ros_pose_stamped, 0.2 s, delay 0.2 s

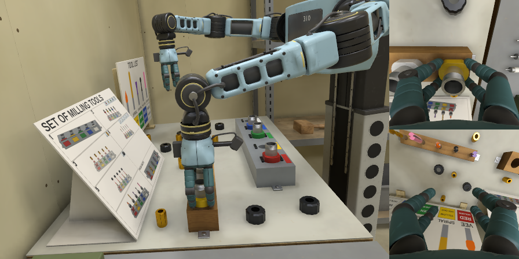R 563 -160 235, 0 0 -100, 0 100 0, 61, tips 19 -39 131, 19 38 132, -19 38 132, -19 -38 132. L 586 379 69, 0 0 -100, 24 97 0, 33, tips 19 23 130, 19 -25 131, -19 -25 131, -19 24 131. Base. Camera 681 896 376, -17 -94 -29, -98 20 -9
right_pose: {position: {x: 0.5629, y: -0.1602, z: 0.2354}, orientation: {x: 0.000, y: -1.000, z: 0.001, w: 0.001}}
right_gripper: {position: 0.0605}
right_thumb: {thumb_x: 0.0186, thumb_y: -0.0386, thumb_z: 0.1312}
right_index: {index_x: 0.0186, index_y: 0.0382, index_z: 0.1316}
right_middle: {middle_x: -0.0186, middle_y: 0.0382, middle_z: 0.1316}
right_ring: {ring_x: -0.0186, ring_y: -0.0381, ring_z: 0.1316}
left_pose: {position: {x: 0.5856, y: 0.3789, z: 0.0687}, orientation: {x: 0.120, y: 0.993, z: -0.001, w: 0.002}}
left_gripper: {position: 0.0325}
left_thumb: {thumb_x: 0.0194, thumb_y: 0.0233, thumb_z: 0.1303}
left_index: {index_x: 0.0186, index_y: -0.0254, index_z: 0.1309}
left_middle: {middle_x: -0.0186, middle_y: -0.0249, middle_z: 0.1308}
left_ring: {ring_x: -0.0186, ring_y: 0.0235, ring_z: 0.1308}
base: {forward: 0.0000, left: 0.0000, turn_left: 0.000}

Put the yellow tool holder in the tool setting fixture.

right_pose: {position: {x: 0.5623, y: -0.1603, z: 0.2358}, orientation: {x: 0.000, y: -1.000, z: 0.001, w: 0.002}}
right_gripper: {position: 0.0606}
right_thumb: {thumb_x: 0.0186, thumb_y: -0.0385, thumb_z: 0.1303}
right_index: {index_x: 0.0186, index_y: 0.0385, index_z: 0.1316}
right_middle: {middle_x: -0.0186, middle_y: 0.0385, middle_z: 0.1316}
right_ring: {ring_x: -0.0186, ring_y: -0.0385, ring_z: 0.1316}
left_pose: {position: {x: 0.5792, y: 0.3737, z: 0.1302}, orientation: {x: 0.119, y: 0.993, z: 0.000, w: 0.003}}
left_gripper: {position: 0.0169}
left_thumb: {thumb_x: 0.0184, thumb_y: -0.0058, thumb_z: 0.1163}
left_index: {index_x: 0.0186, index_y: 0.0196, index_z: 0.1049}
left_middle: {middle_x: -0.0186, middle_y: 0.0192, middle_z: 0.1047}
left_ring: {ring_x: -0.0186, ring_y: -0.0196, ring_z: 0.1048}
base: {forward: 0.0001, left: 0.0001, turn_left: 0.000}
